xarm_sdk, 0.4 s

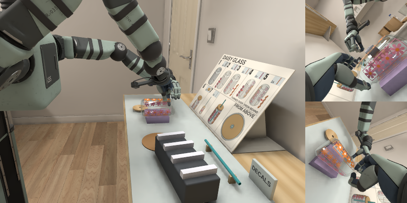R 520 41 111, 33 10 -94, 25 95 19, 4, tips 14 28 90, 15 51 91, 5 36 62, -8 34 56. L 556 105 85, -2 -66 -75, -2 75 -66, 64, tips 12 1 105, 17 -80 105, 3 -72 105, -10 -71 102. Base. Camera 342 -687 356, 16 93 -32, 99 -16 3
right.set_servo_cartesian([519.8, 41.0, 111.0, 168.5, 16.5, 162.0])
right.set_gripper_position(39)
right.move_thumb(14.4, 27.6, 90.3)
right.move_index(15.2, 51.2, 91.5)
right.move_middle(5.3, 36.5, 61.8)
right.move_ring(-8.2, 33.8, 55.6)
left.set_servo_cartesian([556.2, 104.9, 84.7, -139.0, -1.7, 179.8])
left.set_gripper_position(676)
left.move_thumb(12.4, 0.7, 105.1)
left.move_index(17.3, -80.4, 104.8)
left.move_middle(3.2, -71.7, 104.5)
left.move_ring(-10.2, -71.1, 102.5)
base.move(0.0, 0.0, 0.0)

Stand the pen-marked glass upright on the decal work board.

right.set_servo_cartesian([530.7, -5.4, 101.1, 169.0, 11.6, 145.5])
right.set_gripper_position(40)
right.move_thumb(14.3, 28.2, 89.6)
right.move_index(15.3, 51.3, 91.8)
right.move_middle(5.2, 36.7, 61.7)
right.move_ring(-8.2, 33.8, 55.9)
left.set_servo_cartesian([549.7, 108.1, 108.8, -149.1, -8.5, 177.2])
left.set_gripper_position(850)
left.move_thumb(12.4, 9.4, 104.0)
left.move_index(17.4, -89.5, 103.8)
left.move_middle(3.2, -89.2, 105.6)
left.move_ring(-10.2, -88.4, 102.1)
base.move(0.0, 0.1, 0.0)
